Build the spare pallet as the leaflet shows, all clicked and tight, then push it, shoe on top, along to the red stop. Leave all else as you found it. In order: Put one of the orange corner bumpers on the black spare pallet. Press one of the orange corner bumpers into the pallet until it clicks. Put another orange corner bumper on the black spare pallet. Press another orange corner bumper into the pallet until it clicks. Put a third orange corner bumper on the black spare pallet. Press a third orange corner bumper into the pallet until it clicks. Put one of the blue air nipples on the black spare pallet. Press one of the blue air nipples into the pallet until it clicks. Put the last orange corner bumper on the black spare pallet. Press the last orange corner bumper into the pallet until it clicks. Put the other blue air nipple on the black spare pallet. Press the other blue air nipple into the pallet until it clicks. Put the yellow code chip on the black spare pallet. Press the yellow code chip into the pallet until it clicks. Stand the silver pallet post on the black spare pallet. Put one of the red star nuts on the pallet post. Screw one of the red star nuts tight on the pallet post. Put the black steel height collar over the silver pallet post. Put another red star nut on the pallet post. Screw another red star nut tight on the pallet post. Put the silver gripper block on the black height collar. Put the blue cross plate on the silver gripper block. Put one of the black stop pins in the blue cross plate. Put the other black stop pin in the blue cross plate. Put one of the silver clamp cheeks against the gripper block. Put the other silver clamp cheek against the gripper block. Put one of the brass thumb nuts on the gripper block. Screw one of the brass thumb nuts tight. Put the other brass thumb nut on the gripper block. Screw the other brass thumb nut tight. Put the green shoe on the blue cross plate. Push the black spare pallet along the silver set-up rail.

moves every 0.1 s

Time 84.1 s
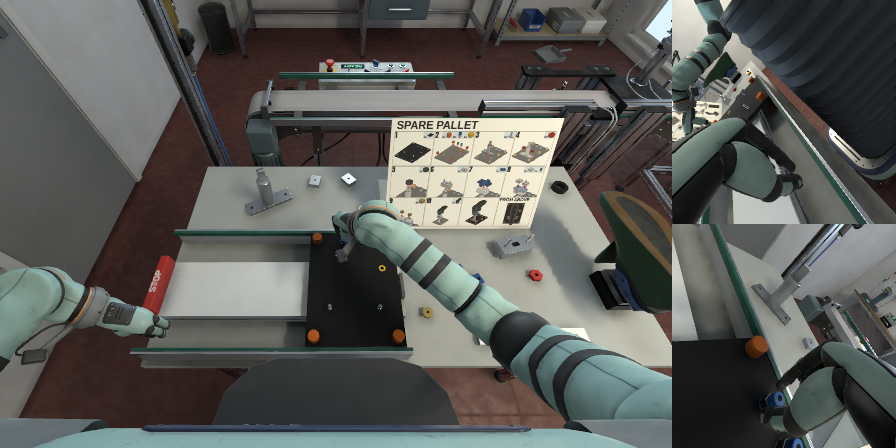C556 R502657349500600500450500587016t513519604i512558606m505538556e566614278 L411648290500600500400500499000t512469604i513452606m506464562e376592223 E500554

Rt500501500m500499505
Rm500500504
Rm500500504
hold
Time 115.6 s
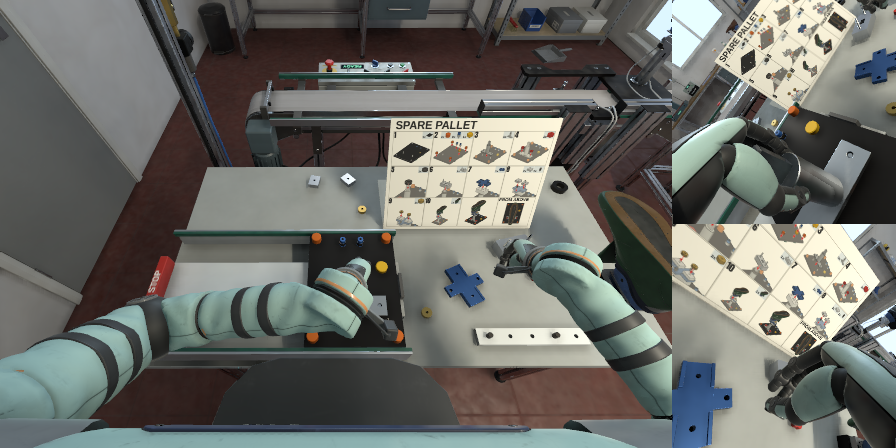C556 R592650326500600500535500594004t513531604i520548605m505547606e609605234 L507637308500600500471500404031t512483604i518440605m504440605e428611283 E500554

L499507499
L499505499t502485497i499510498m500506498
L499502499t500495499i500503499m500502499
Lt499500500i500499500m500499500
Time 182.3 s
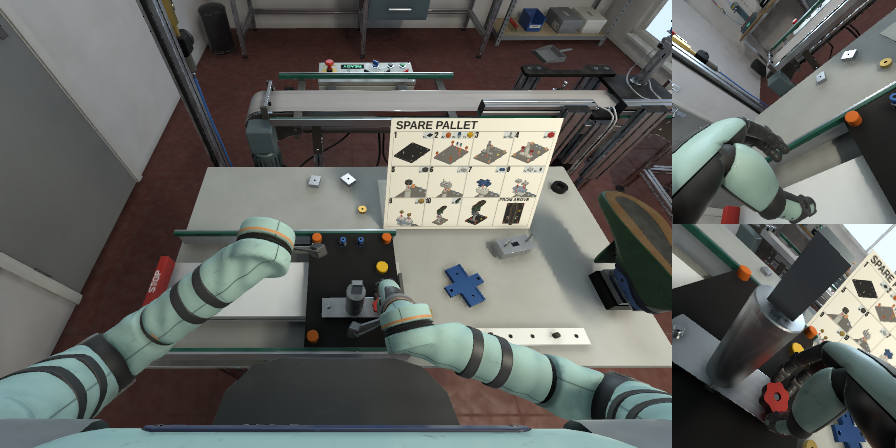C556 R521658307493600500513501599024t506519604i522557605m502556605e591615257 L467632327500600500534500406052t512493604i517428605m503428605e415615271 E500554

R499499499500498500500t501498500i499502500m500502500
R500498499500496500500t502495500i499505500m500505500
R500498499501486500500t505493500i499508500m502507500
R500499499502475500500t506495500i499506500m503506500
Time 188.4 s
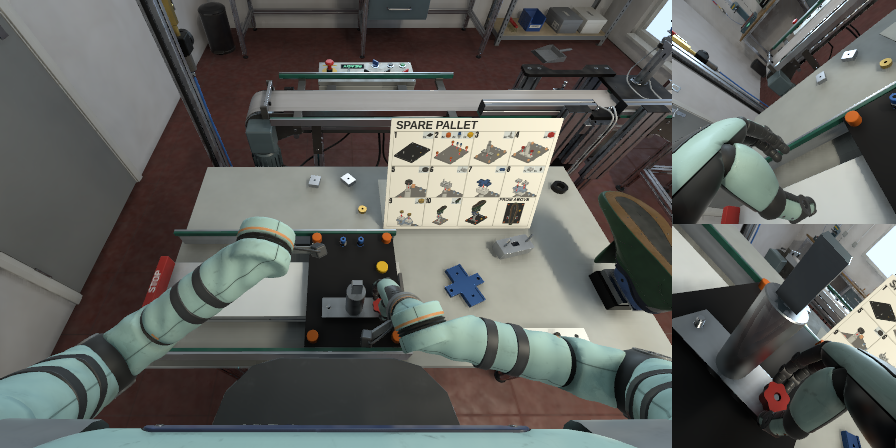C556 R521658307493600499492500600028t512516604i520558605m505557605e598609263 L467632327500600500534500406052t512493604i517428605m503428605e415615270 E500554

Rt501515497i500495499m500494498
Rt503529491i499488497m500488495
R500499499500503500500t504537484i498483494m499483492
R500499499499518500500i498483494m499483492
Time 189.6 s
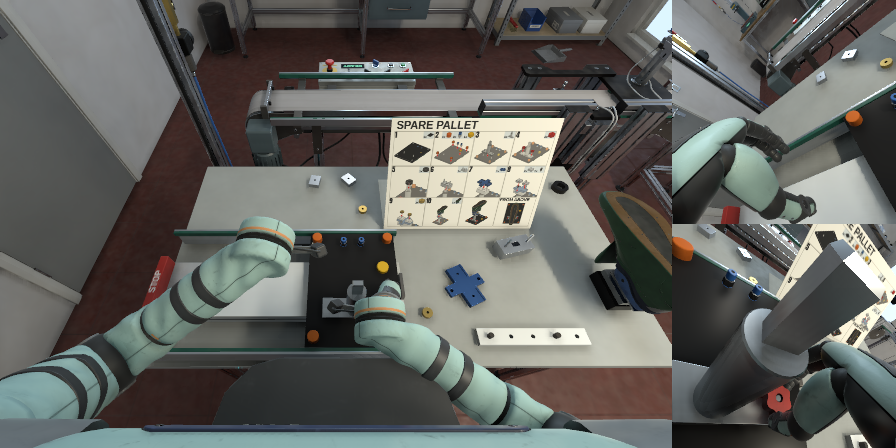C556 R521658307493600500553504585024t503520603i521556605m506558605e573624245 L468632327500600500534500406052t512493604i517428605m503428605e415615270 E500554

R501499499500498500500t502498500i499502500m500501500
R500498499500498500500t501498500i499502500m500502500
R500498499500495500500t502494500i499505500m500505500e509497507
R500499500501483500500t505494501i499508500m500506500e528489518
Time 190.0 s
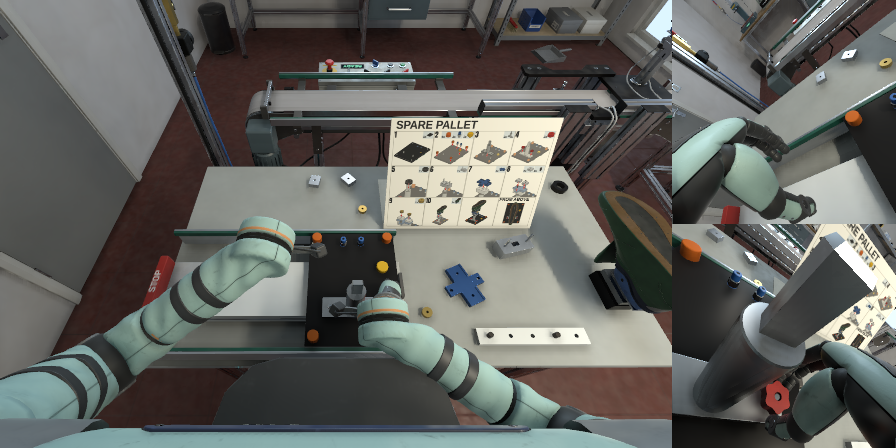C556 R521658307493600500546503589031t505517603i520560605m506562604e576623247 L468632327500600500534500406052t512493604i517428605m503428605e415615271 E500554

R500499500502471500500t506496501i500506500
R501498499502465500500t505499501i500503500m500501500e549472534
R501498499502466501500t504500501m500500501
R501498499501479501500
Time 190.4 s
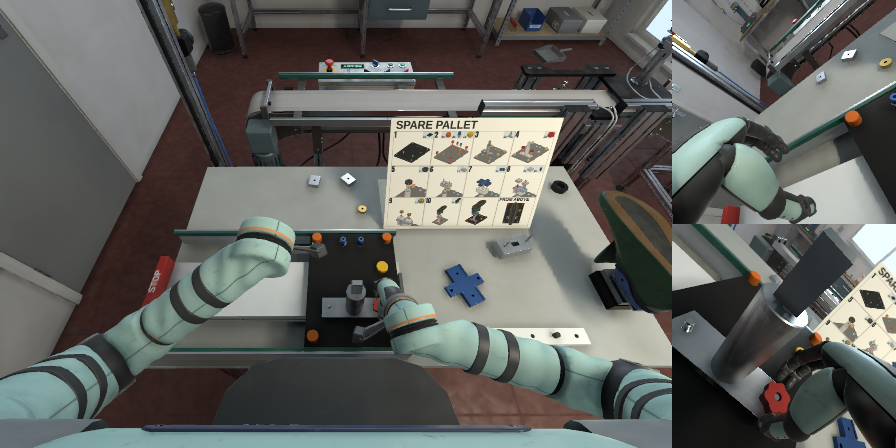C556 R521658307494600500504500600038t511514604i520565605m506564605e594612260 L467632327500600500534500406052t512493604i517428605m503428605e414615271 E500554

hold
Rt501501500
Ri500499501
hold
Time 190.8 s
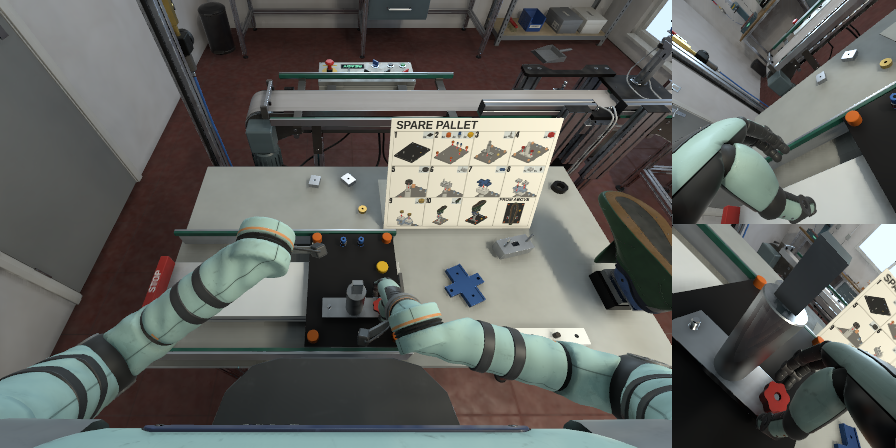C556 R521658307493600500498500600037t513514604i520564605m506564606e596610261 L468632327500600500534500406052t512493604i517428605m503428605e415615271 E500554

hold
R500493500500499500500 L501493512500501500500
R499486499 L503488527
R499484500e501498503 L505487540500502500500e504482534
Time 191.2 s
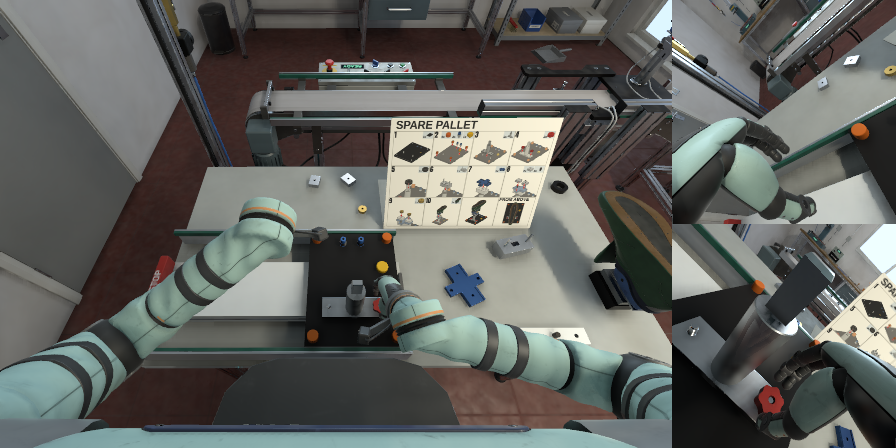C556 R521654307493600500497500600037t513515604i520564606m506564606e596610262 L468629335500600499533499406052t512493604i517428605m503428605e416613275 E500554

R500486500e501498503 L505488551501503500500e501474541
R500491499e500500501 L505489557501503500500e503471541
L505489557501503499500e506470538
R500498499 L505491556501503499500e509469534
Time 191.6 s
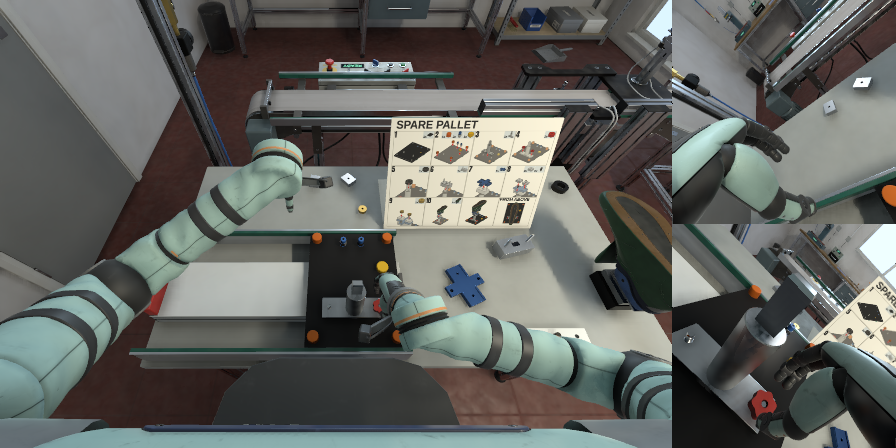C556 R521651307493600500497500600037t513515604i520564606m506564606e597610262 L471625360500600499529499404052t512493604i517428605m503428605e419601293 E500554

L505495554501503500500
L504501543501503500500
L502505529
L500503514502501499500
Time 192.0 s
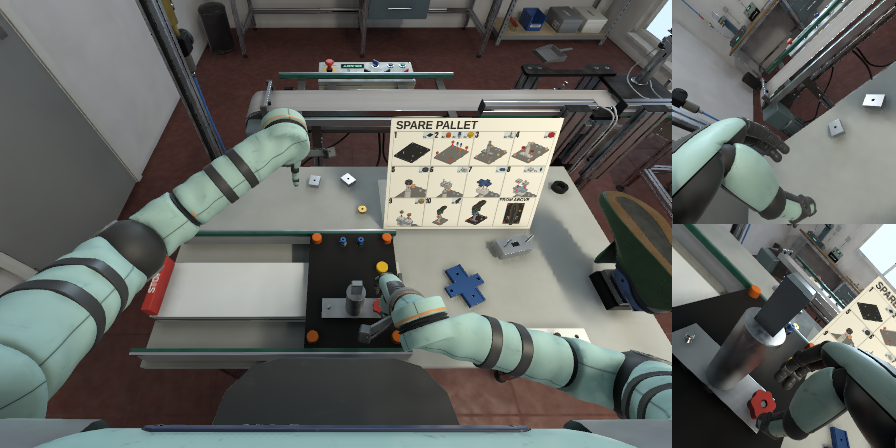C556 R521651307493600500497500600037t513515604i520564606m506564606e597610262 L472627376499600499526499403052t512493604i517428605m503428605e425591303 E500554

L499500503
L499499499
hold
hold
hold
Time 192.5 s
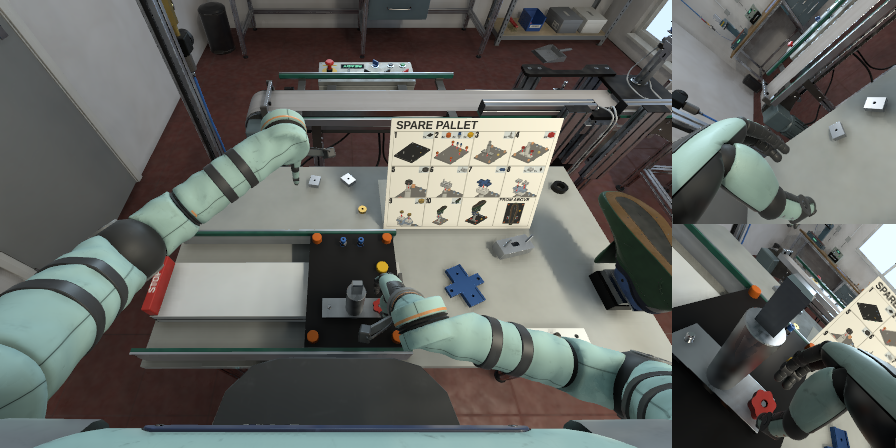C556 R521651307493600500497500600037t513515604i520564606m506564606e597610262 L473627378500600500526500403052t512493604i517428605m503428605e425591303 E500554

L500500499
L501500499
hold
hold
hold
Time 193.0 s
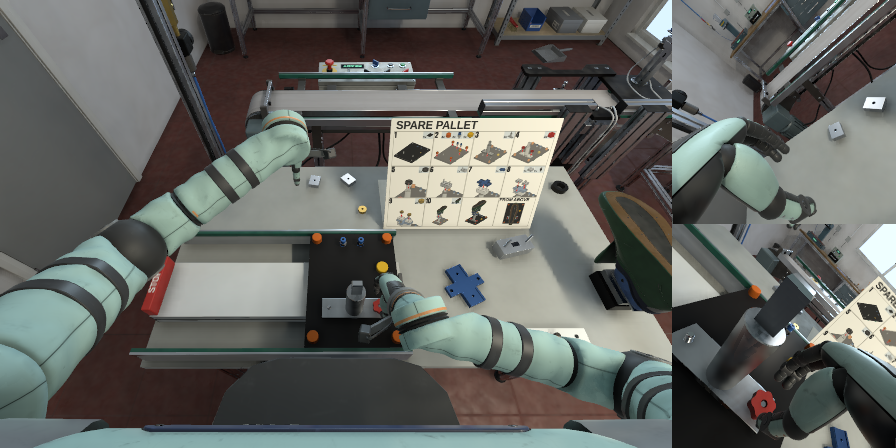C556 R521651307493600500497500600037t513515604i520564606m506564606e597610262 L473627378500600500526500403052t512493604i517428605m503428605e425591303 E500554

R500484501 L499484498500505500500
R500469506 L499469496500511500500
R501459514500499499500e497495517 L499459493500519500500
R503453523500498499500e497490527 L498453490500525500500
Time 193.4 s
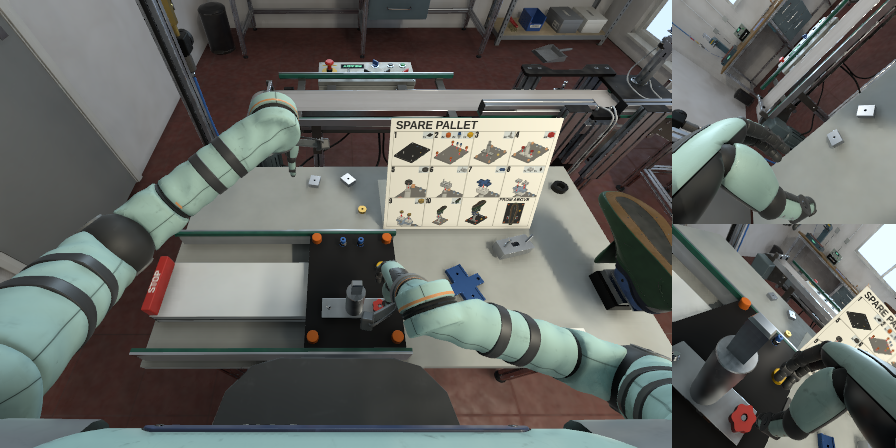C556 R521643309493600500497500600037t513515604i520564606m506564606e596609265 L473619377500600500514500401052t512493604i517428605m503428605e420588304 E500554

R505453533500497499500e497486532 L497453487500528500500
R505456539500497499500e497481535 L496457484499530500500
R506459542500497498500 L497459483499531500500
R507462545501496498500 L497460481499531500500
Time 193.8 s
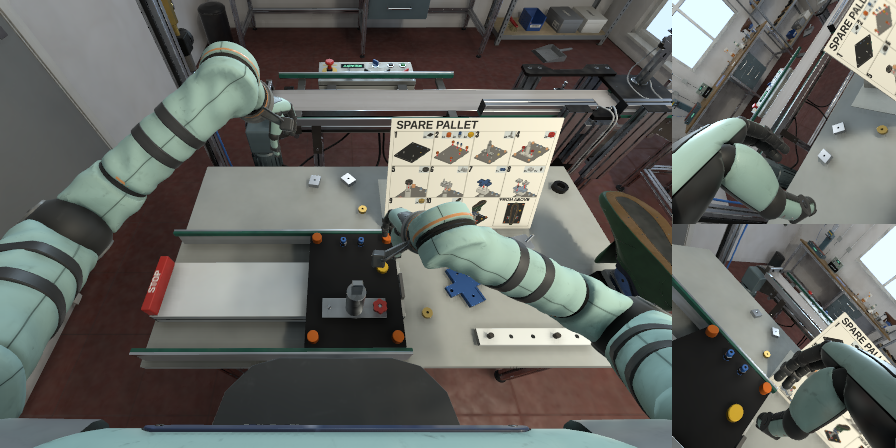C556 R524620327495600499491501600037t513515604i520564606m506564606e595601280 L472597370499600501464500407052t512493604i517428605m503428605e410580304 E500554

R507465547501496499500 L496462477499530499500
R507467548501497499500 L496462474499530499500
R507469549501497499500 L495461470499530500500
R508472550501496499500 L494462468499527500500
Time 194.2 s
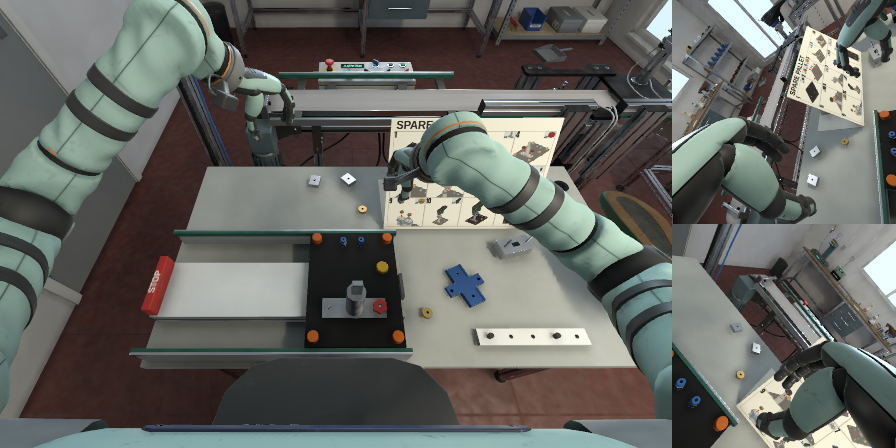C556 R527608347497600499486501599037t513515604i520564606m506564606e593589293 L470583360500600501430500428052t512493604i517428605m503428605e402572304 E500554

R508474551501496499500 L495471470499521500500
R508475552501497499500 L496482475499513500500
R508477553501497499500 L497490486499506500500
R508479553502497499500 L499496495499502500500
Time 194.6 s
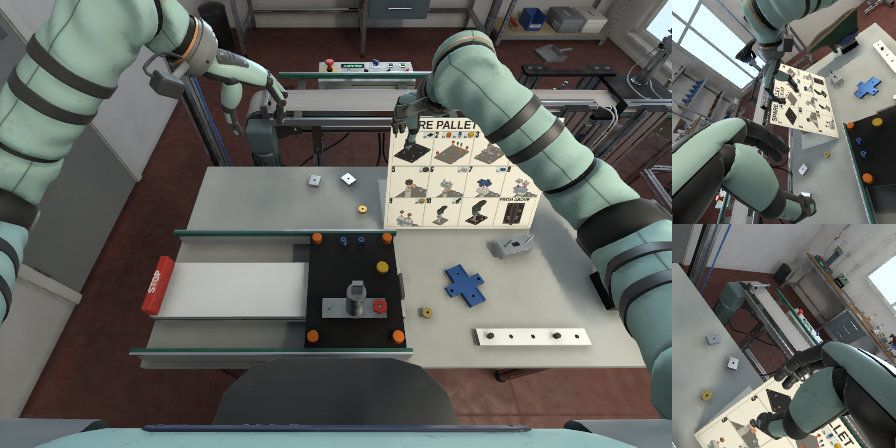C556 R531595373499600498480502598037t513515604i520564606m506564606e587578304 L468572349499600501414500450052t512493604i517428605m503428605e397567303 E500554

R508481554502498499500
R509485552502498499500
R507493541
R505499529
